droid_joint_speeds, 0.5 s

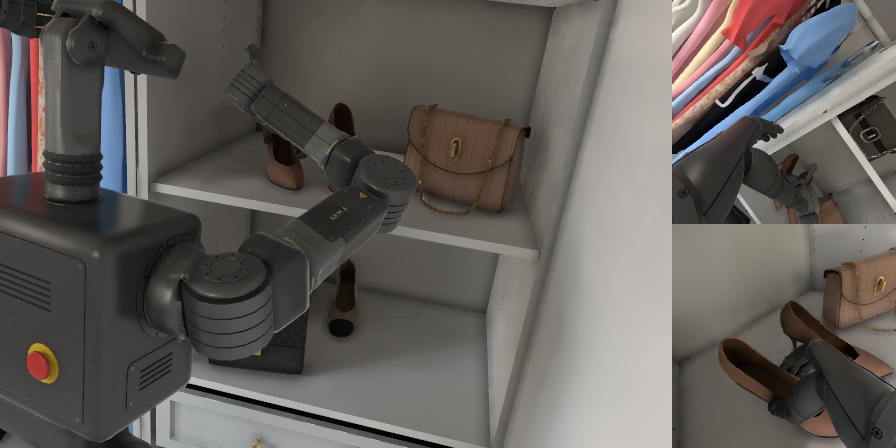R joints 106 13 -70 92 44 -98 131, 584 32 489, 53 51 -68, 69 -72 0, 46, tips 15 15 124, 20 74 125, 3 77 125, -13 79 121, -28 75 109. L joints 55 139 39 131 -64 62 -22, 216 170 724, 82 -57 -3, -57 -82 9, 96, tips 15 12 123, 21 -106 124, 4 -106 125, -13 -107 122, -28 -104 102. Torso joints 248. Camera -455 -548 754, 86 37 -35, 42 -90 10

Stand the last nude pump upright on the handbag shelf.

[-0.01, 0.01, 0.00, 0.00, 0.00, 0.01, -0.01, 0.51, -0.002, -0.096, 0.034, 0.000, 0.056, 0.016, -0.001, 0.029, 0.006, -0.002, 0.013, 0.003, -0.001, 0.009, 0.000, 0.00, 0.00, 0.00, 0.00, 0.00, 0.00, 0.00, 0.00, 0.000, 0.000, 0.000, 0.000, 0.000, 0.000, 0.000, 0.000, 0.000, 0.000, 0.000, 0.000, 0.000, 0.000, 0.000, 0.000]
